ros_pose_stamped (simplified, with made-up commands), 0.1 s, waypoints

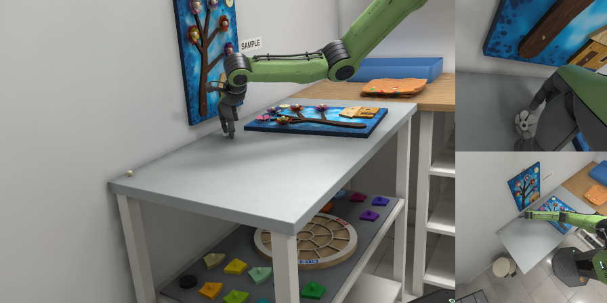R 459 -554 22, 0 0 -100, -13 -99 0, 30, tips 15 15 124, 15 78 125, 6 44 75, -10 40 66. Base. Camera 925 603 379, -35 -88 -32, -91 40 -10
pose: {position: {x: 0.4587, y: -0.5535, z: 0.0219}, orientation: {x: 0.998, y: -0.066, z: -0.002, w: 0.002}}
gripper: {position: 0.0304}
thumb: {thumb_x: 0.0154, thumb_y: 0.0155, thumb_z: 0.1238}
index: {index_x: 0.0154, index_y: 0.0783, index_z: 0.1252}
middle: {middle_x: 0.0062, middle_y: 0.0436, middle_z: 0.0746}
ring: {ring_x: -0.0100, ring_y: 0.0404, ring_z: 0.0663}
base: {forward: 0.0000, left: 0.0000, turn_left: 0.000}

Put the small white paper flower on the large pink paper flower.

pose: {position: {x: 0.4588, y: -0.5536, z: 0.0182}, orientation: {x: 0.998, y: -0.067, z: -0.001, w: 0.003}}
gripper: {position: 0.0306}
thumb: {thumb_x: 0.0154, thumb_y: 0.0163, thumb_z: 0.1238}
index: {index_x: 0.0154, index_y: 0.0785, index_z: 0.1252}
middle: {middle_x: 0.0062, middle_y: 0.0436, middle_z: 0.0747}
ring: {ring_x: -0.0100, ring_y: 0.0404, ring_z: 0.0664}
base: {forward: 0.0000, left: 0.0000, turn_left: 0.001}
